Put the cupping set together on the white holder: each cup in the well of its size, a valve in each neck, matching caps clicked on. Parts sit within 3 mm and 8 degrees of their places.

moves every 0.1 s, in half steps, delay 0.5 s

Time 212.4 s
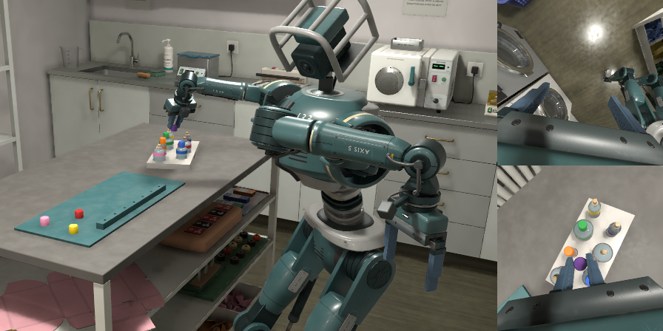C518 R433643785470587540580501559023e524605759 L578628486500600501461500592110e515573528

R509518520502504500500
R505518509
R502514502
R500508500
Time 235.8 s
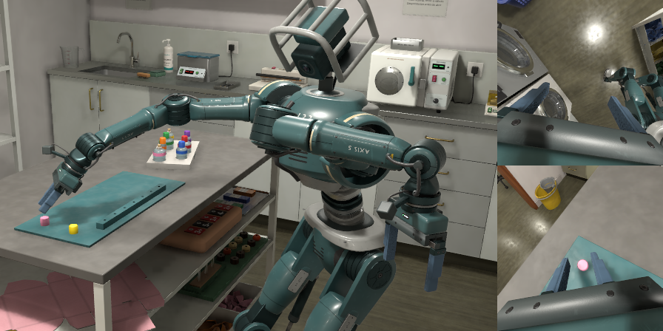C518 R362663621441578476464501593039e448602684 L578628486500600500461500592110e515573528

hold
hold
R500512500
R500524502
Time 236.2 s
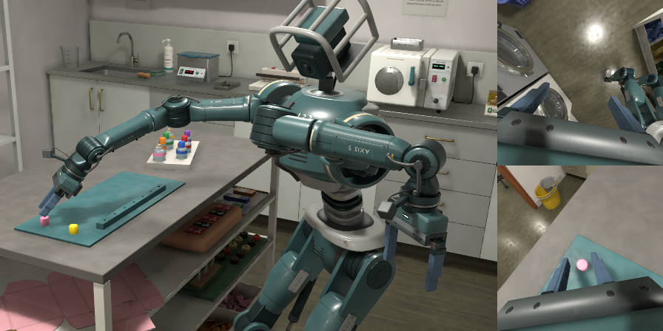C518 R362665621441577476464501593039e448604684 L578628486500600501461500592110e515573528

R500530500e501510492
R500524500e501504492
R500516500
R500510500
hold
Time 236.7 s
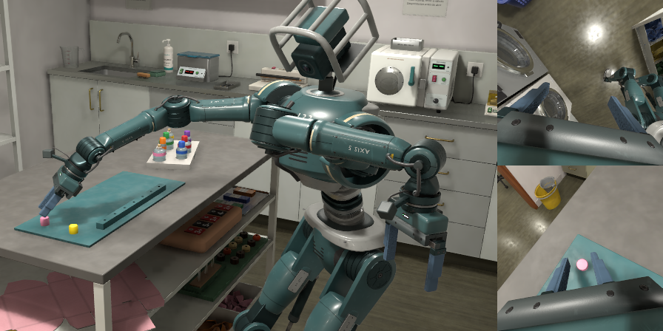C518 R362666621441577476464501593039e448604684 L578628486500600501461500592110e515573528

hold
R500500500500500500460
hold
hold
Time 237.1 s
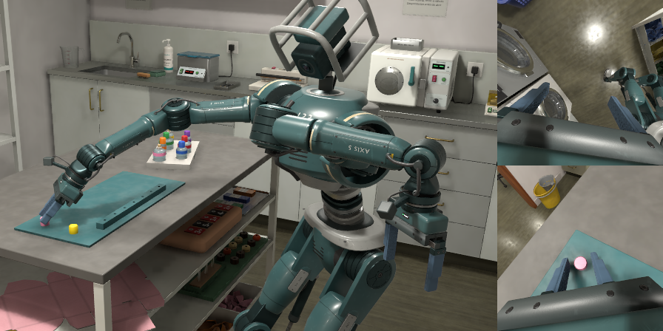C518 R363671621441577476464501593039e448606682 L578628486500600500461500592110e515572528

hold
hold
hold
R500498500
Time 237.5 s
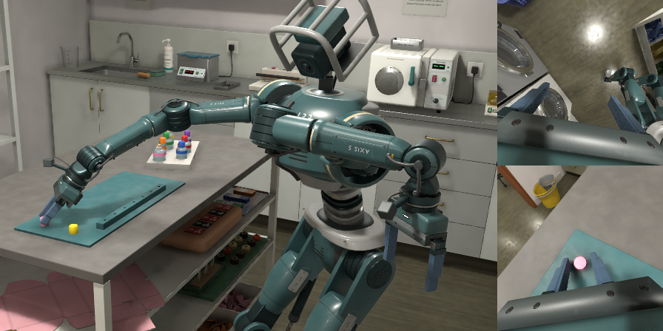C518 R362671621441577476464501593033e448606682 L578628486500600501461500592110e515573528

R502488500
R500476500
R500462500
R500456500
R500470502
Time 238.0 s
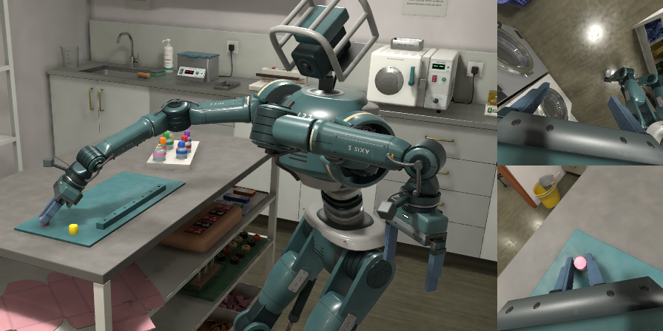C518 R362671621441577476464501593023e448606682 L578628486500600501461500592110e515573528

R500490500
hold
hold
R502484502
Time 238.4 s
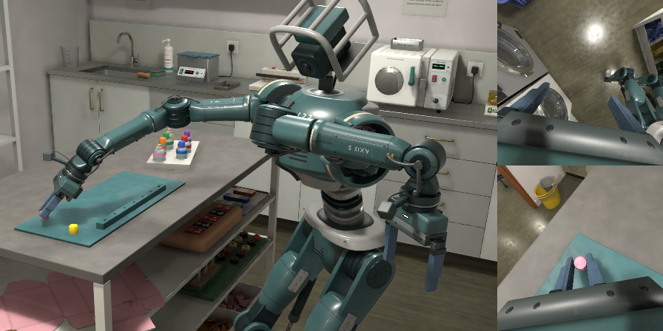C518 R363665621441577476464501593023e448604683 L578628486500600501461500592110e515573528

R503464507500502500500
R509444520500504500500
R516432537500508500500
R526434563500514500500
